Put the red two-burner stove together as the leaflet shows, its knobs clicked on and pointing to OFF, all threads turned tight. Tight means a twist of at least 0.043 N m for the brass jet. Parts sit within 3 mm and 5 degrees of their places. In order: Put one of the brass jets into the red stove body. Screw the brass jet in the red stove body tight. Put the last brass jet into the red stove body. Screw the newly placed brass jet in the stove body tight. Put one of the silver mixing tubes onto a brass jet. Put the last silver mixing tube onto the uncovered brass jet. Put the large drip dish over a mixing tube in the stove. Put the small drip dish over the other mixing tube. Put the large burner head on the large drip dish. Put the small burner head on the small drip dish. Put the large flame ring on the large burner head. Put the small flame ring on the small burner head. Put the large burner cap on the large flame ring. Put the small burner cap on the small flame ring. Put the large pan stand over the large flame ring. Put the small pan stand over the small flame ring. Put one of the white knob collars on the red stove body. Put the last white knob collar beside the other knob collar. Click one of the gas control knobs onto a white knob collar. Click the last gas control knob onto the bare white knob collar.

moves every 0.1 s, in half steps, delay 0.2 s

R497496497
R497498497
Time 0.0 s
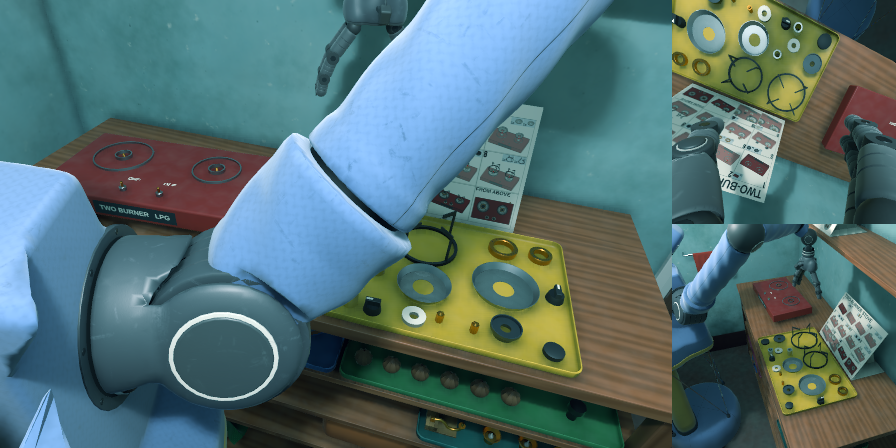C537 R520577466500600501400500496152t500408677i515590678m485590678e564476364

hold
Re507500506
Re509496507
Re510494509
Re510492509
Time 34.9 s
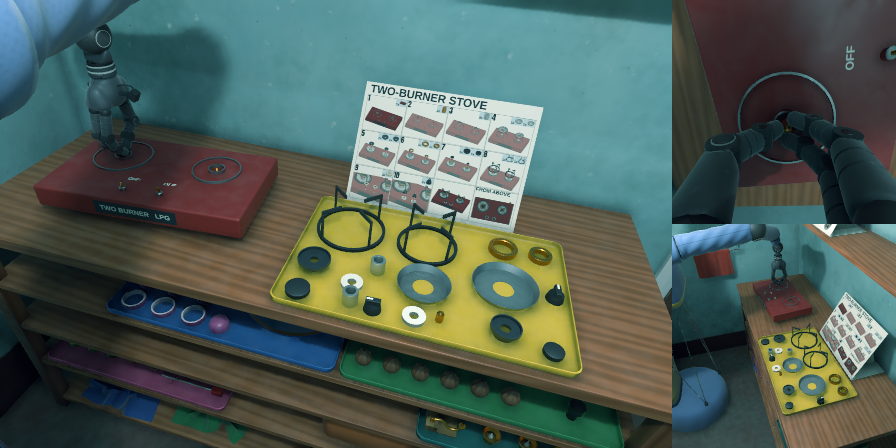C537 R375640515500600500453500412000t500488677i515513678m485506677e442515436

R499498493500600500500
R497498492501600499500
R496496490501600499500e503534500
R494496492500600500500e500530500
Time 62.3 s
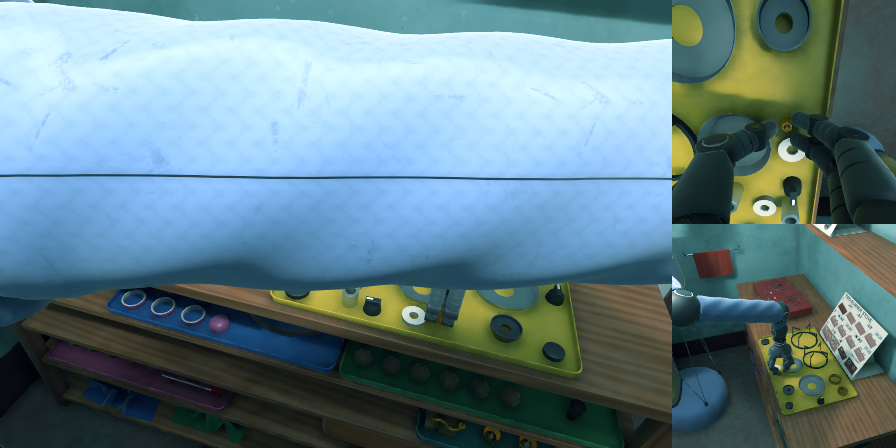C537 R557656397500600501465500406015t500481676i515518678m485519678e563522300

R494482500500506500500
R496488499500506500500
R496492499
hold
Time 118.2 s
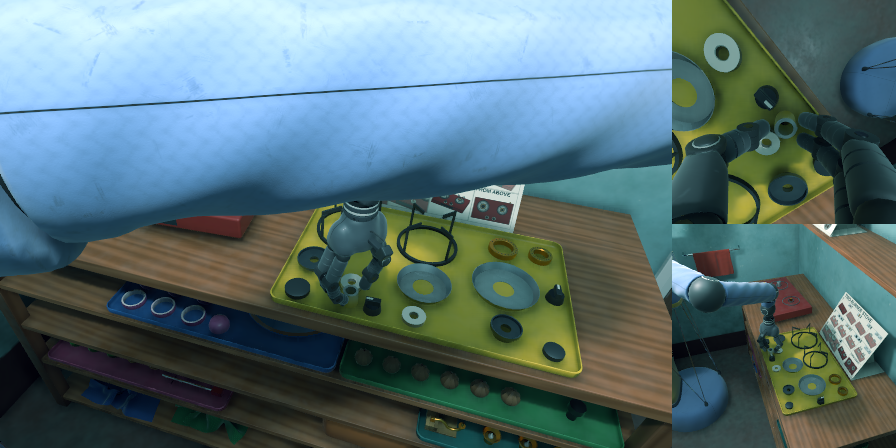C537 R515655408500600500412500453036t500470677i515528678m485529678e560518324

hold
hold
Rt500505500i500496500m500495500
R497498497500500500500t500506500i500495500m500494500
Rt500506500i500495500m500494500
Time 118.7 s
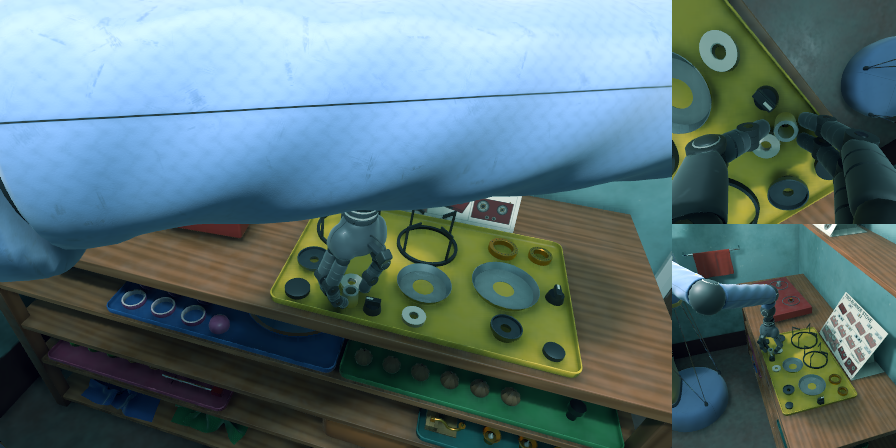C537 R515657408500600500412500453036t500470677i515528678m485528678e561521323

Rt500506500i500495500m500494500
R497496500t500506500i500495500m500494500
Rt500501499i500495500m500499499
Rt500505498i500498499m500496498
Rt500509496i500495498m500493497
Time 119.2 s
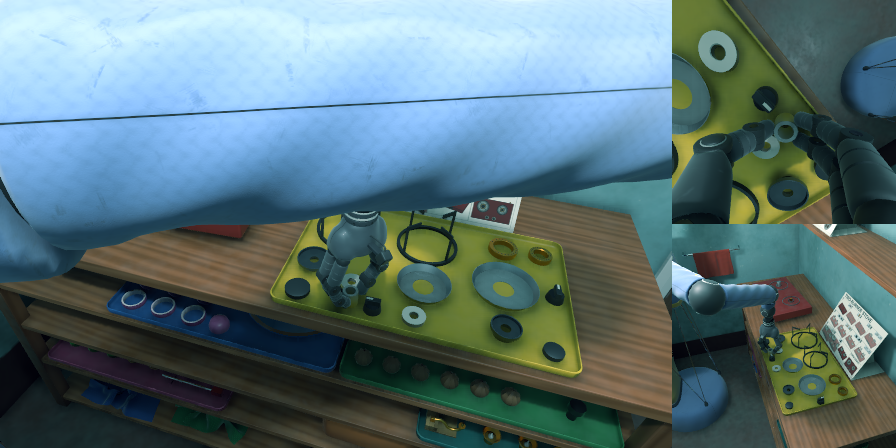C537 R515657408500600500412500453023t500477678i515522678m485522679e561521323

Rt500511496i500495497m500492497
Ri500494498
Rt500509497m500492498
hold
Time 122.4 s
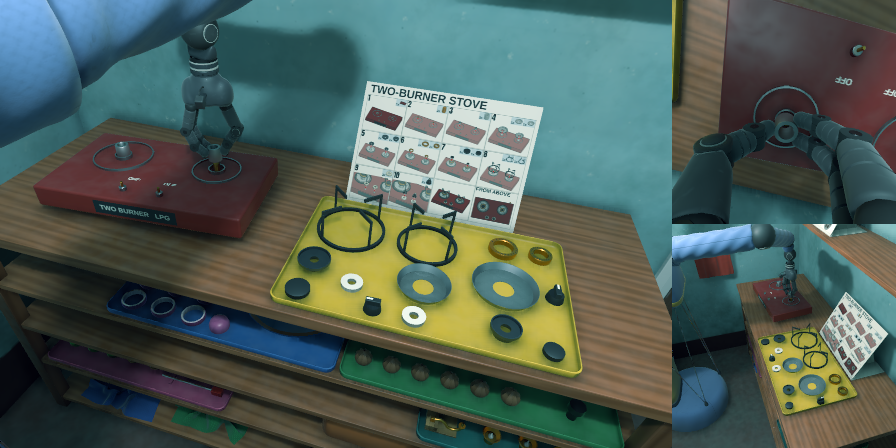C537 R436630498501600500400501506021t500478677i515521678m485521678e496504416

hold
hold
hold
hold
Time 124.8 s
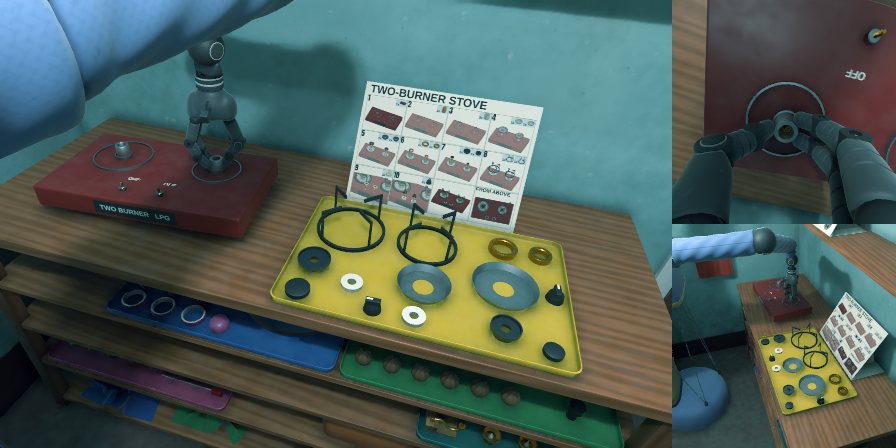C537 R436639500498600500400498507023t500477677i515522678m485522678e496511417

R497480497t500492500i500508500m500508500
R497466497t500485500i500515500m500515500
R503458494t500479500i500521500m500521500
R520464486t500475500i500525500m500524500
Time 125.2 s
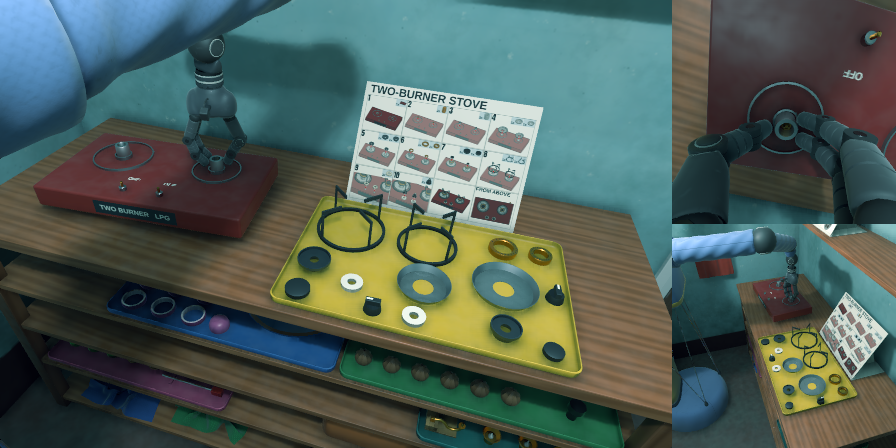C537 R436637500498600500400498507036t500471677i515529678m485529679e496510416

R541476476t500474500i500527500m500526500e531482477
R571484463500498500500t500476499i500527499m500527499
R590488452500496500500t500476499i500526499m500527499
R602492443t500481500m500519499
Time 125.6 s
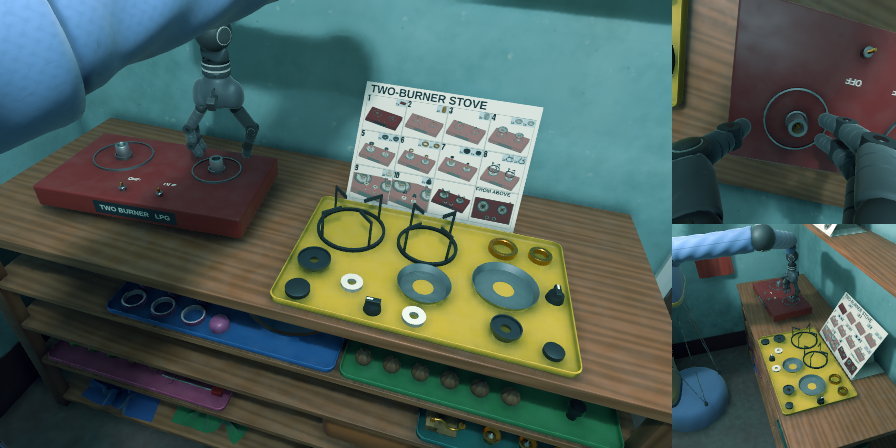C537 R443630496498600500400498507096t500440677i515559679m485558679e501505413

R606492442499496499500i500510499e575492433
R605494443499496499500t500494500i500504500e566486433
R606496442499496499500t500496500e565492432
R603498442t500498500e564498428
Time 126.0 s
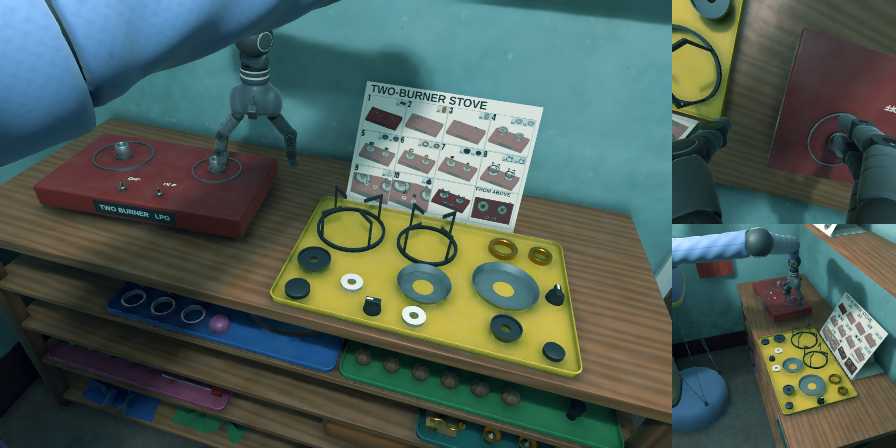C537 R466629484498600500400498503141t500418677i515581678m485581678e518503399

R607498443500498500500t500501500e558500431
R609502442500496500500t500501500e557502426
R606500442e551502429
R606502442499498499500e547506431
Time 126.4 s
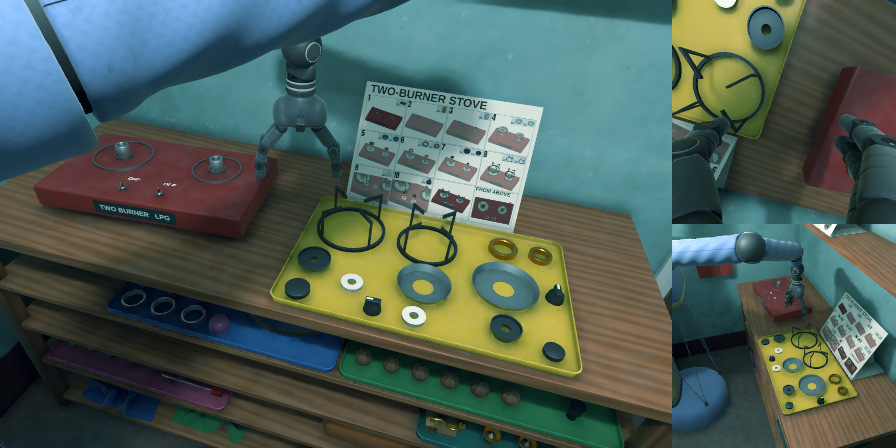C537 R490629472498600500400498501143t500416677i515582678m485581678e532501382

R607498443499496499500e544500428
R605502443e540504429
R605502443500496497500e538508428
R606504442e534508432
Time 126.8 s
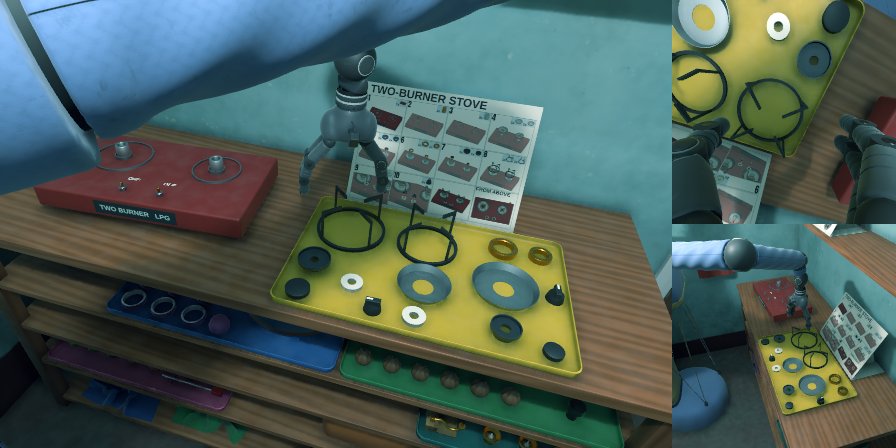C537 R514630459498600500400498498143t500416677i515582678m485581678e544500365

R607502443500498500500e531508432
R606504442500498500500e527508436
R606506442500496497500e523510443
R606508445500496497500e524530442
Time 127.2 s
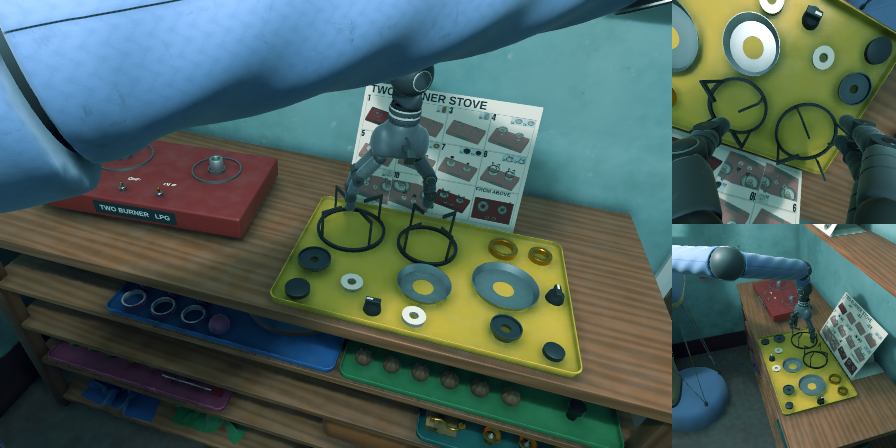C537 R538631447498600500400498496143t500416677i515582678m485581678e551501349

R605510443e523538443
R603512442499498499500
R598512448500496497500
R585522455
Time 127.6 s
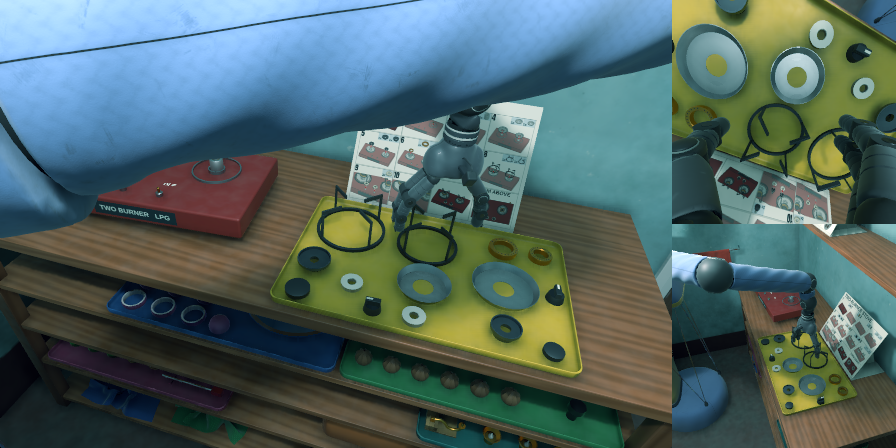C537 R562634434498600500400498494143t500416677i515582678m485581678e557505334

R574534460501498499500
R568546463e507544484
R565554463500498497500e506548492
R554550469
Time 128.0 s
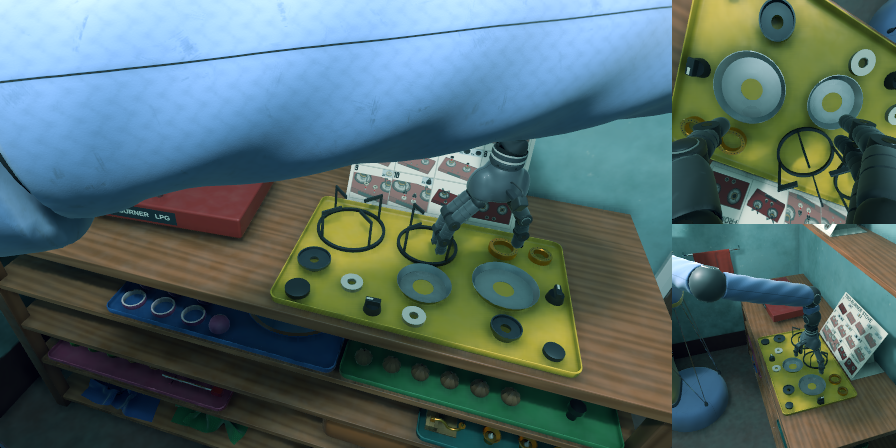C537 R581641424498600500400498491143t500416677i515582678m485581678e559510327

R540536477
R524522484
R517512489501498499500
R510506493
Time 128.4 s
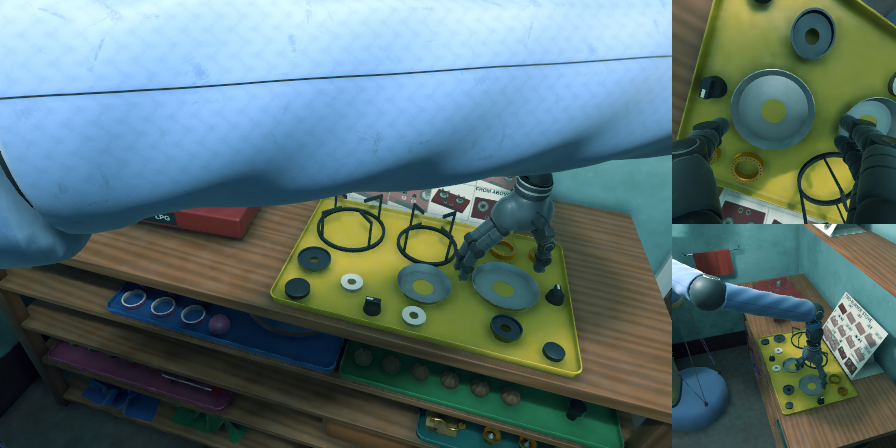C537 R592651418499600499400499491143t500416677i515582678m485581678e560517325

R504504496
R500500497
hold
hold
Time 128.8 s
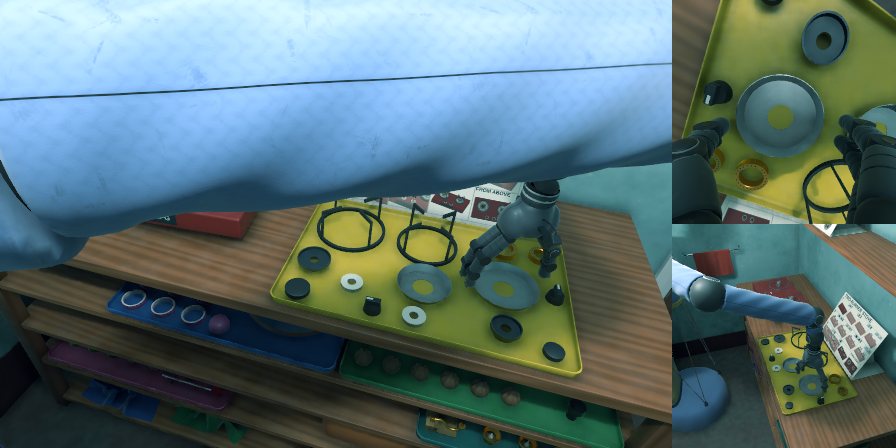C537 R594653417499600500401499490143t500416677i515582678m485581678e560518324

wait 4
R496496499
hold
hold
hold
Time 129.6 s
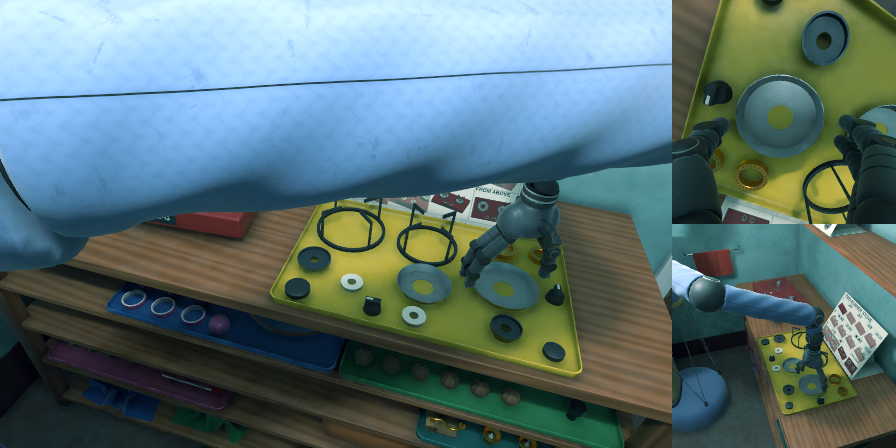C537 R594653417499600500401499490143t500416677i515582678m485581678e560518324

R503510497
R506524497500502500500
R504528499
R500522500e499534510
R497510497e500530503
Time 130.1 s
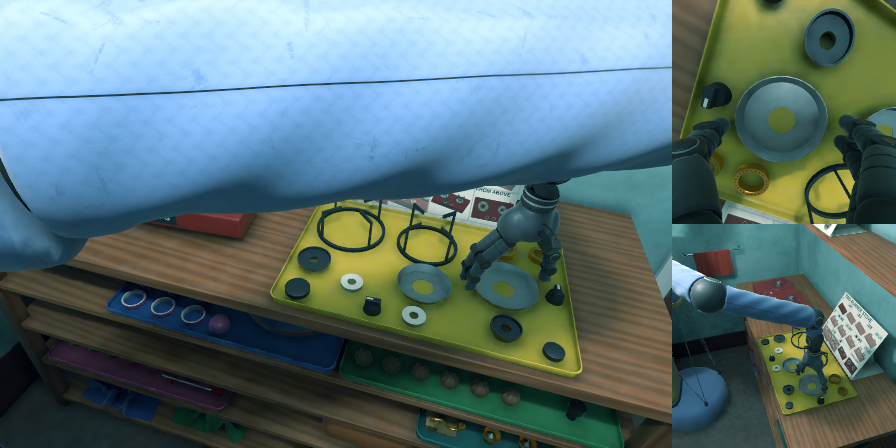C537 R595656417499600500400499490143t500416677i515582678m485581678e560520325

hold
hold
hold
Rt500504500i500496500m500496500
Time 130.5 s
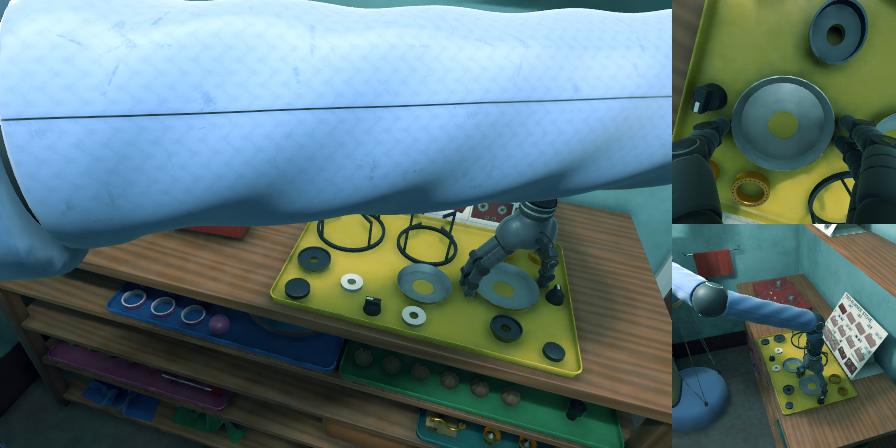C537 R595660417499600500400499491143t500416677i515582678m485581678e560524325

Rt500505500i500495500m500495500
Ri500495500m500495500
R499496499t500503500i500495500m500495500
Ri500495500m500495500
Rt500501500i500495500m500501500
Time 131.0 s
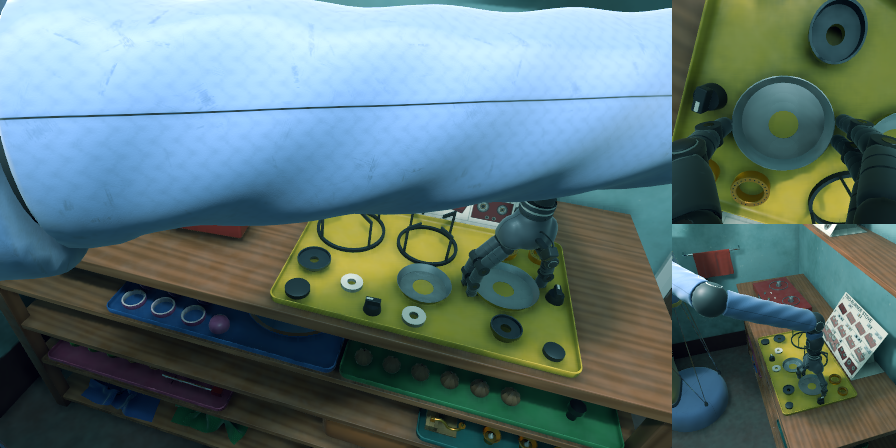C537 R595660417499600500400499491134t500421677i515577678m485576678e560524325

Ri500499500m500499500
Rt500505502i500498501m500497501
Rt500507502i500497501m500495501
hold
Rt500507501i500494501m500494501
hold
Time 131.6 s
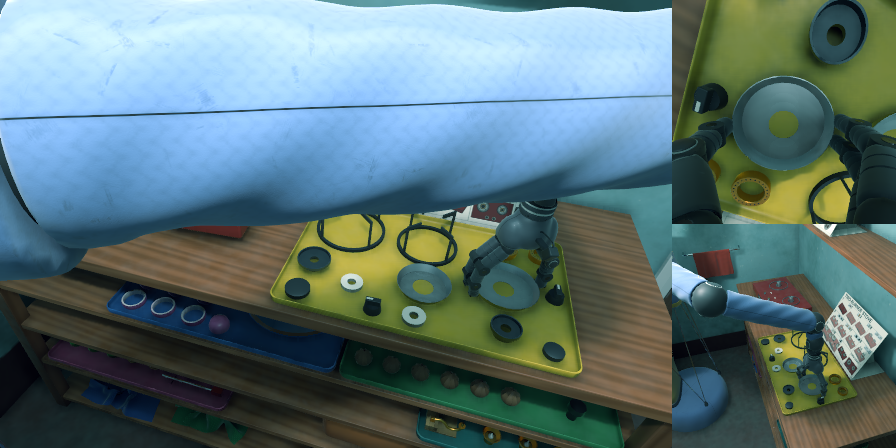C537 R595660417499600500400499491129t500422677i515574678m485574678e560524325

hold
R496476499
R494452500
R483436506
R466430511
R451424518
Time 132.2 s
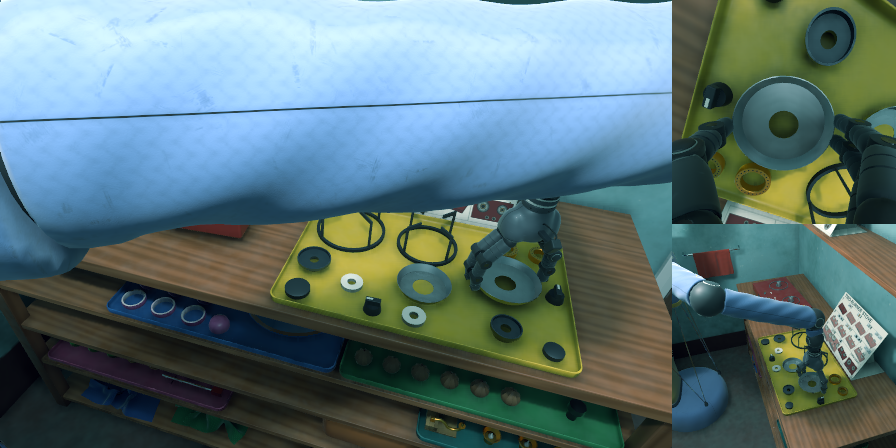C537 R595654417499600500400499491129t500422677i515574678m485574678e561522323

R441424523e497472508
R436436527499502501500e496472516
R431452530
R415464534499502501500
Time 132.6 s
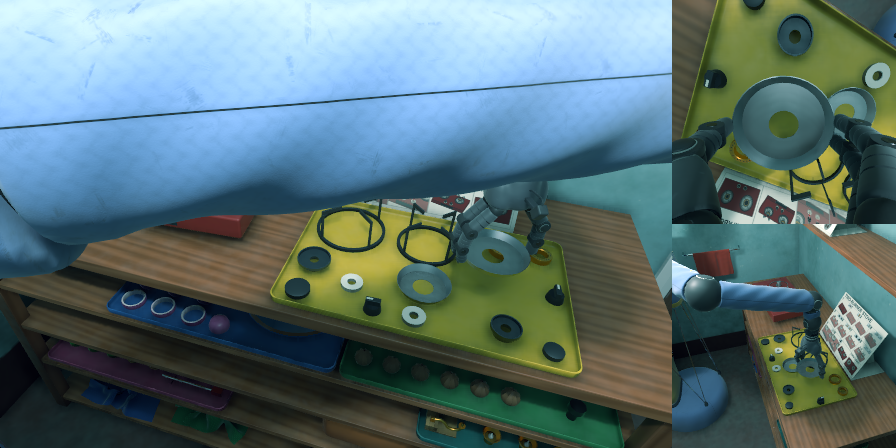C537 R584638422500600501400500491129t500422677i515574678m485574678e561516321

R397470541
R385472547500502500500
R385476547e486488557
R384478548499502501500
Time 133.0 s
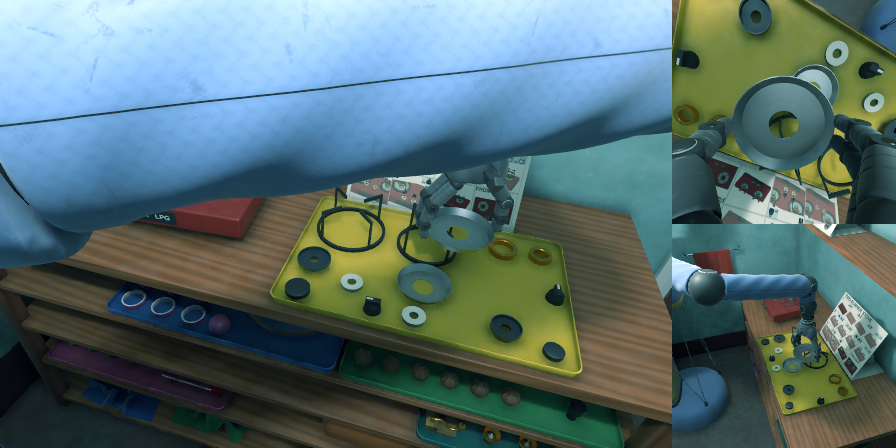C537 R565631430500600500400500492129t500422677i515574678m485574678e560512325

R384480548499504501500
R384482548e479488566
R383484547e472466574
R383484547500502503500e469476576
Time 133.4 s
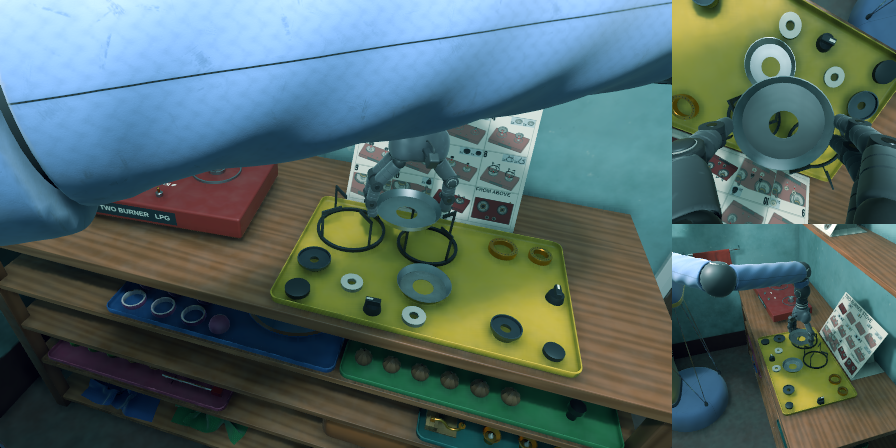C537 R540628441500600500400500495129t500422677i515574678m485574678e557510337

R383484547e470494572
R386488547500502500500e466498576
R386488547500502500500e463498576
R384490548e460500576
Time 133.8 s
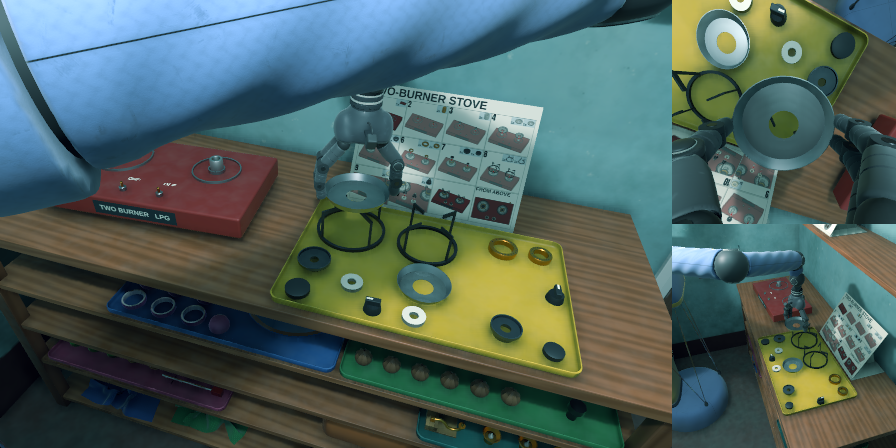C537 R515625452500600500400500496129t500422677i515574678m485574678e550504353

R384490548501502501500e452498582
R381490548500504500500e441476588
R383492547e435476588
R384492548501502501500e438490579
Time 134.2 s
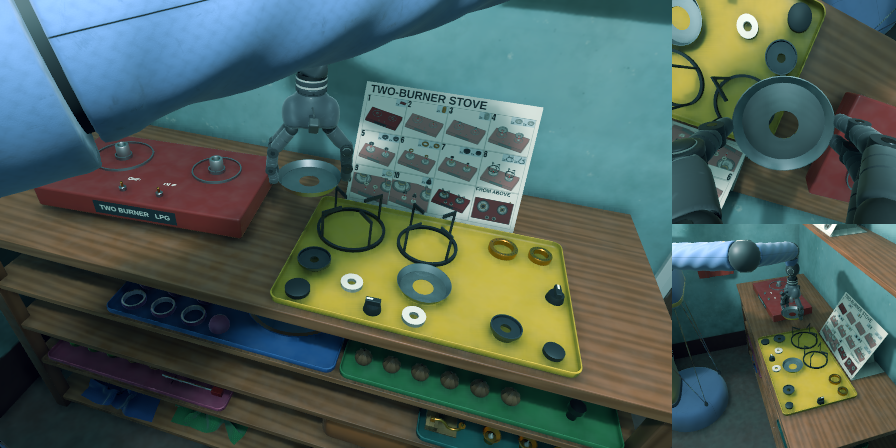C537 R490624463500600500400500498129t500422677i515574678m485574678e541503371

R387494548501502501500e438504576
R384494548e434512578
R381494548500502500500e429512576
R383496550e422508575
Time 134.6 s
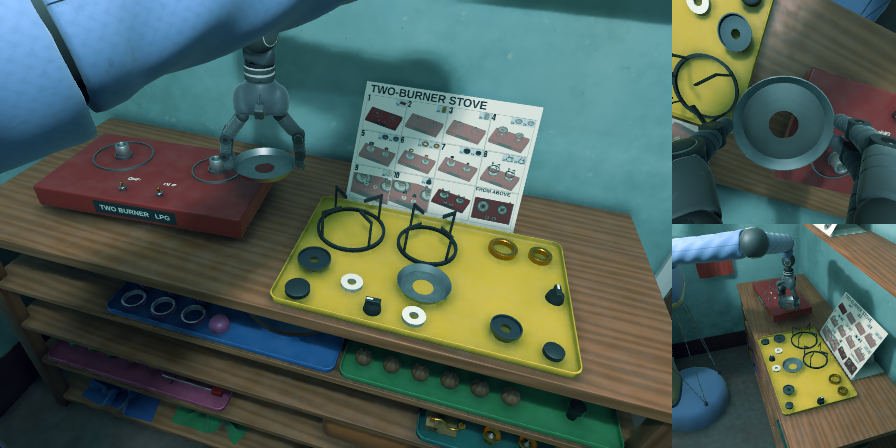C537 R465623474500600500400500500129t500422677i515574678m485574678e526499389

R383496550501502501500e421510571
R383496550501504501500e417514569
R383500547e408498567
R384504545500502500500e395484565
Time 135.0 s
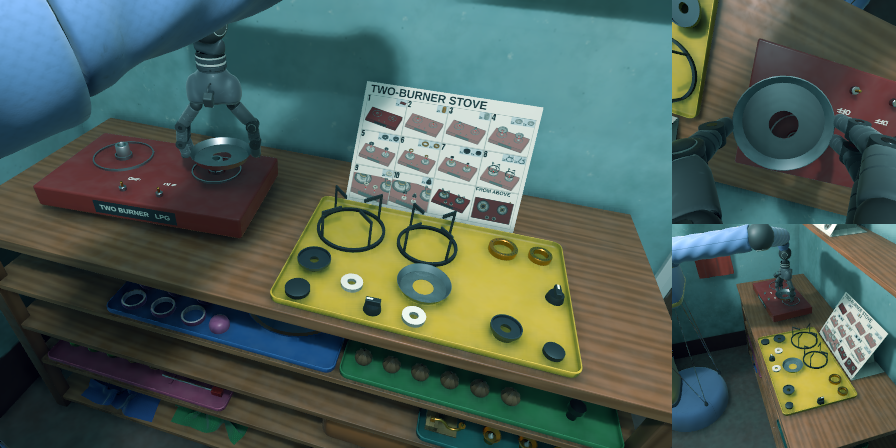C537 R440623485499600500400499502129t500422677i515574678m485574678e509500406

R384502548e394496561
R384504548503502500500e400516555
R384508548e397524552
R387510548503502500500e395528548
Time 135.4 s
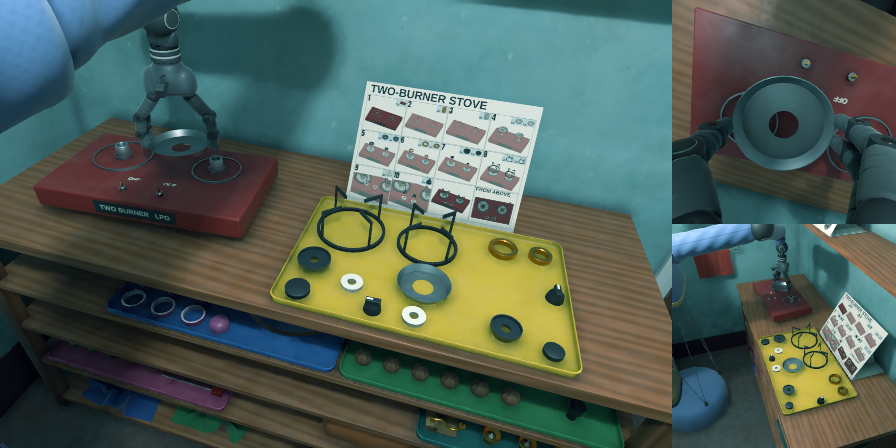C537 R414624496499600499400499504129t500422677i515574678m485574678e487498420

R388512547e391530544
R400512541501502501500e400530535
R412512534501502501500e410530528
R431512527503502500500e426524520
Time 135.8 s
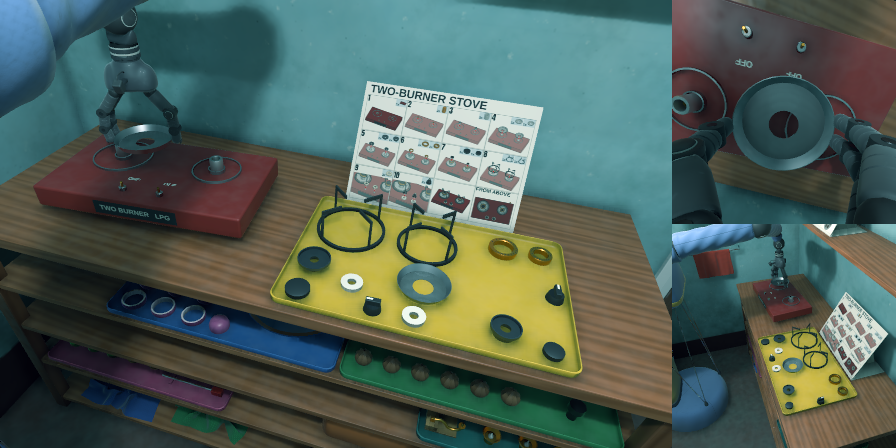C537 R390627506499600499400499505129t500422677i515574678m485574678e464503430

R445508521
R463504514
R475502509
R484502504
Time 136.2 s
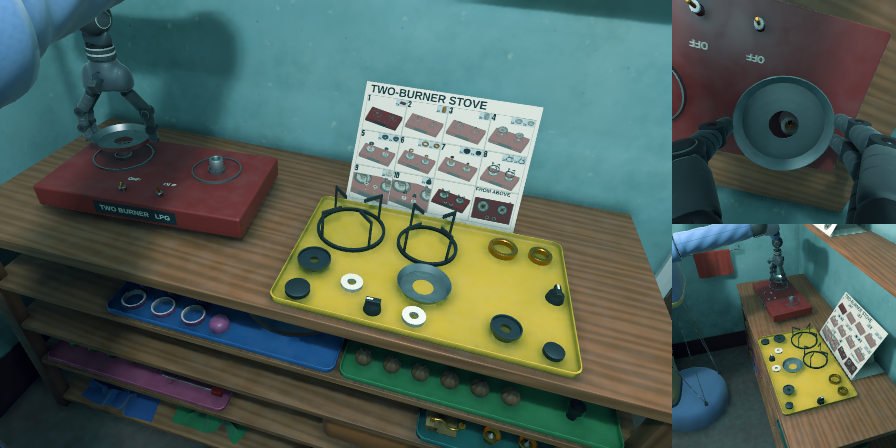C537 R376630512499600500400499507129t500422677i515574678m485574678e447507435

R489500503
hold
hold
hold
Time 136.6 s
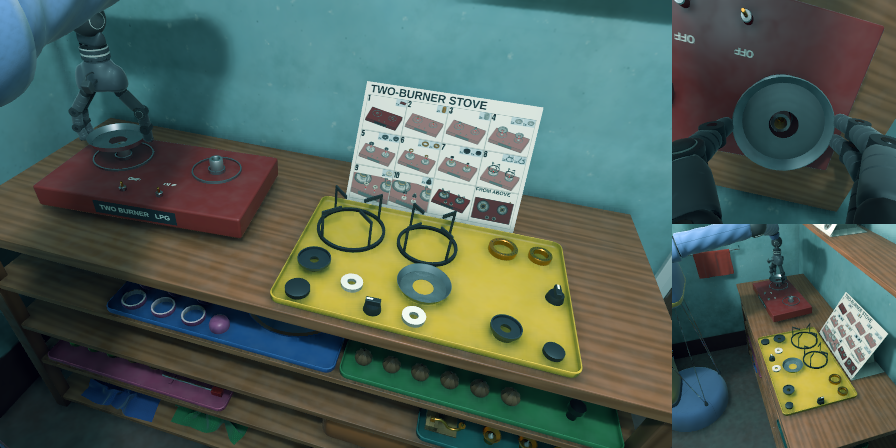C537 R373631514499600500400499506129t500422677i515574678m485574678e443509436

R499498499500502500500
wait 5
R500498497
R501498499
hold
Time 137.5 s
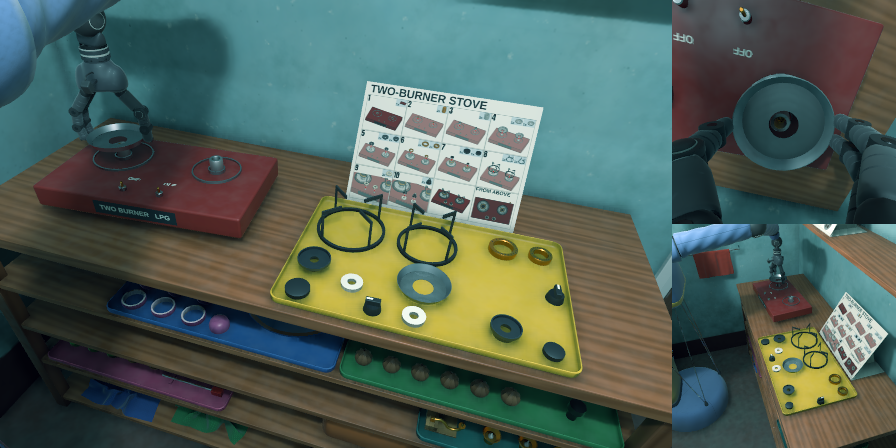C537 R373631514499600500400499507129t500422677i515574678m485574678e443509436

hold
hold
R503510497
R507522499501500501500
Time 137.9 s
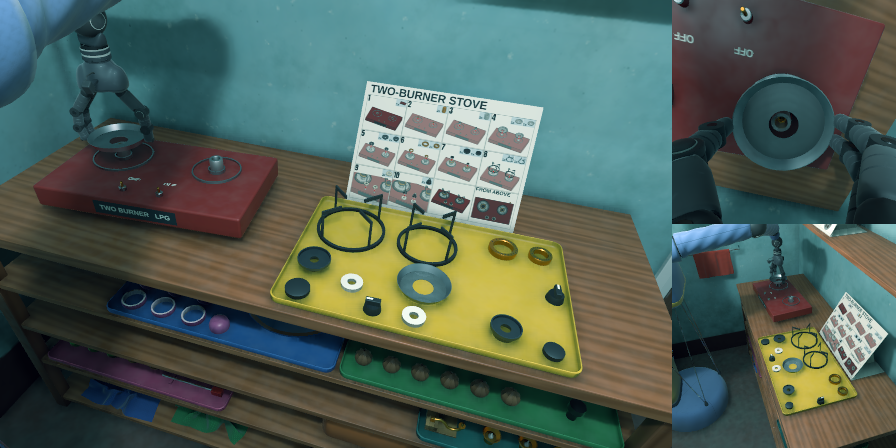C537 R374631514499600500400499507129t500422677i515574678m485574678e443509436

R506528500
R503528500
R499526499500500500500
R497520497
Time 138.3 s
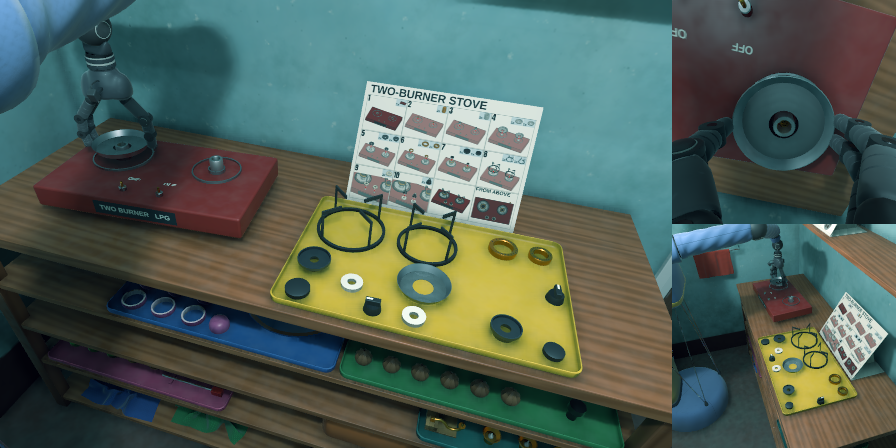C537 R375636514498600500400498507129t500422677i515574678m485574678e444512436

R497516497
R499514499
hold
hold
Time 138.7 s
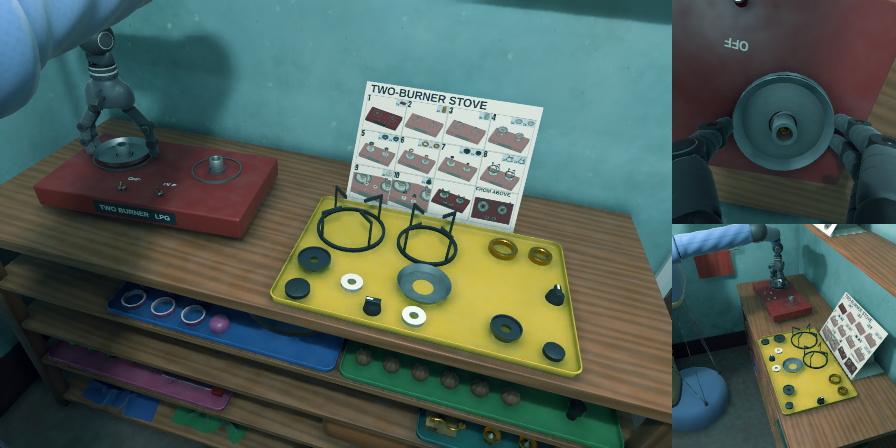C537 R375641514498600500400498507129t500422677i515574678m485574678e444516436

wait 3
Rt500503500i500497500m500497500
Rt500499500i500500501m500500501
Rt500499500i500502500m500502500
R499494499t500497500i500503500m500503500
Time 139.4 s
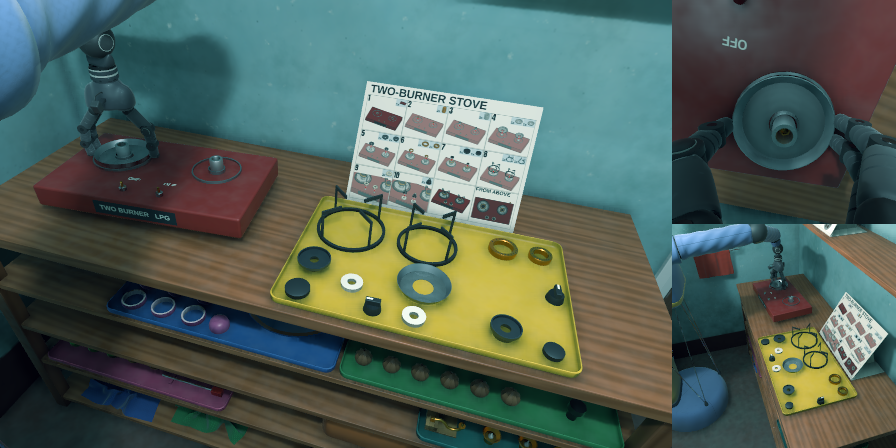C537 R375642514498600500400498507130t500422677i515574678m485574678e443517436

R499486499t500496500i500503500m500504500
R499476499t500496500i500506500m500506500
R499474499
R497478497
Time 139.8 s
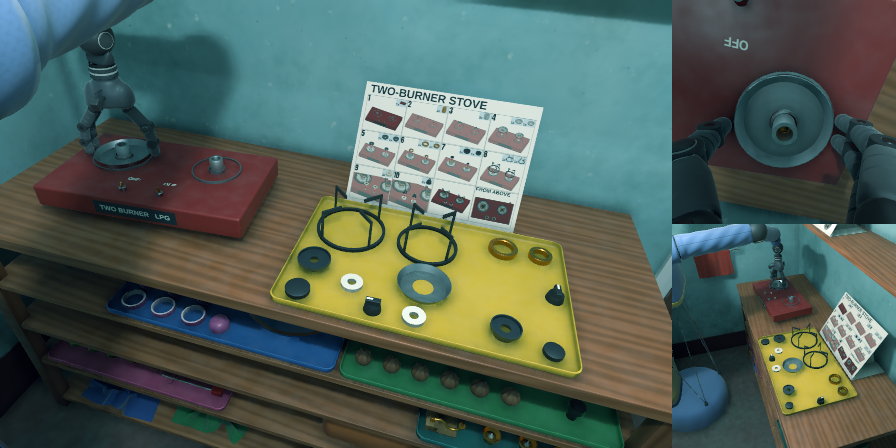C537 R375640514498600500400498507138t500418677i515578678m485578678e444516436

hold
R499496499e490498501
R499498499
hold
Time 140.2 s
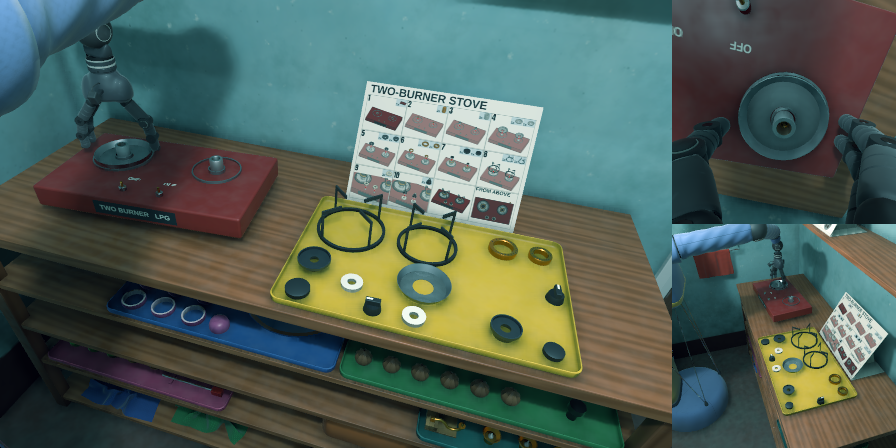C537 R375637514498600500400498507143t500416677i515582678m485582678e444514436

R501494496t500506500i500496500m500497500
R518482487t500513500i500489500m500489500
R541468476t500511500i500489500m500489500
R568464463500498500500t500500501i500501500m500501500
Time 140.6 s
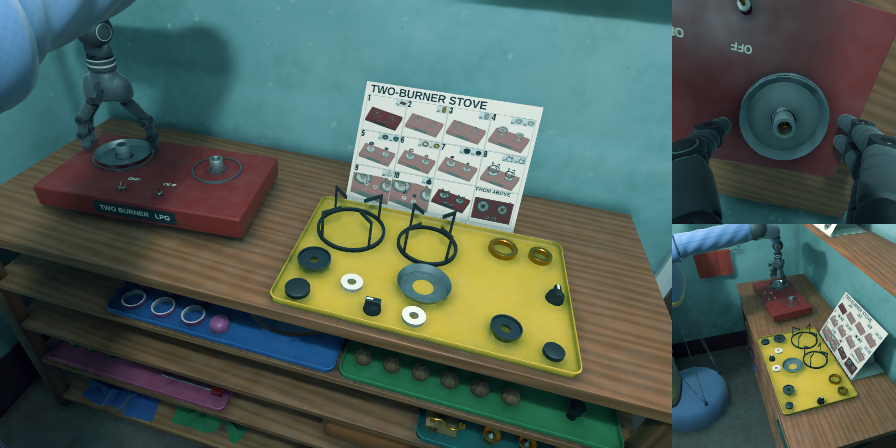C537 R375636514498600500400498507137t500420677i515579678m485580678e444512436

R586468450t500495500i500499500m500499500
R600478442t500499500i500497500m500497500e607476466
R607486440497498500500t500503499i500496499m500496499e607478460
R609490439t500502500i500501500m500501500e607484455
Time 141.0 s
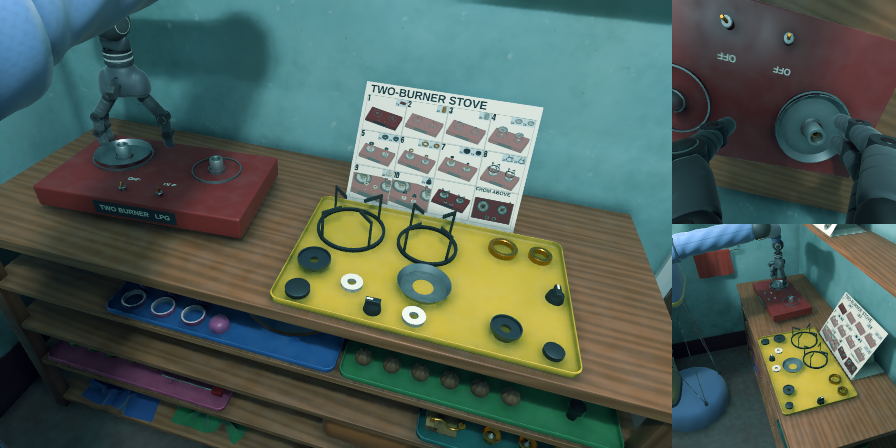C537 R391630505499600501400498506128t500423677i515574678m485574679e461507432

R607492438t500504500i500498500m500498500e603486450
R610494438499498499500t500502500i500499500m500499500
R609496439t500501500i500498500m500498500
R607500438497498500500t500504501i500495501m500495501e595496439
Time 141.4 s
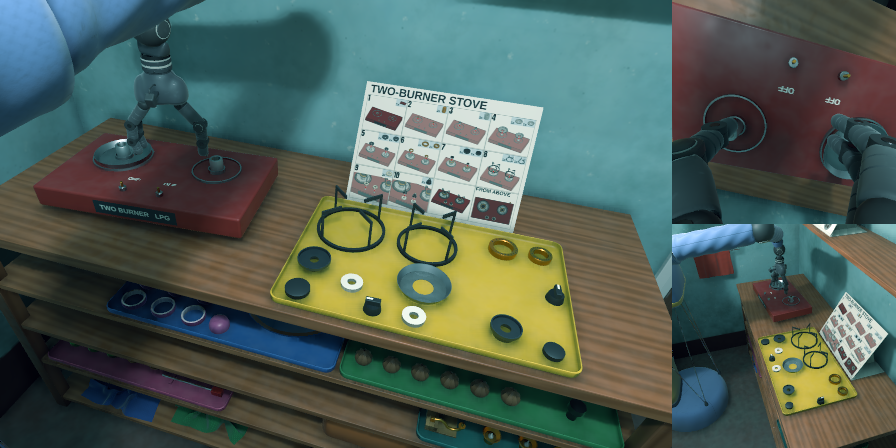C537 R415628492498600501400498505121t500427677i515571678m485571678e485502421

R609500439t500501500i500499500m500499500e590494435
R609500439t500503500i500497500m500497500e583494433
R609502439499498499500t500499499i500502499m500502499e582496429
R607504441i500502500e578498428
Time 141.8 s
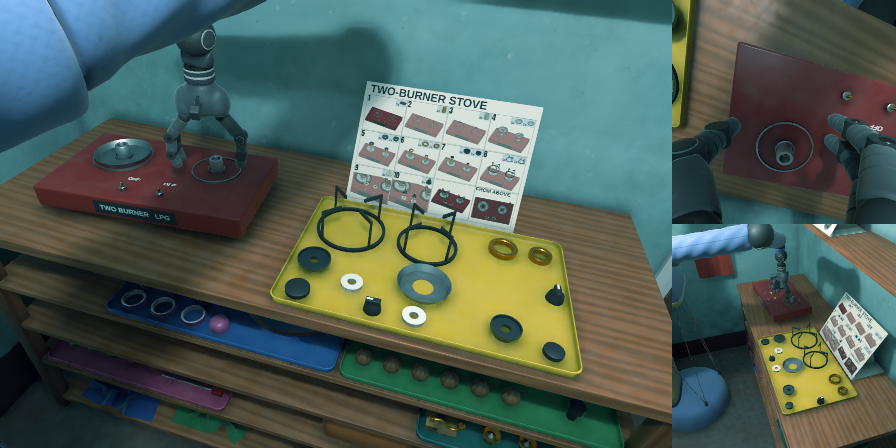C537 R440628479498600501400498504116t500430677i515568678m485568679e507499407

R607506440e576504424
R607508438499498499500t500499500m500501500e573508421
R607508438e568502418
R607508440e564502416
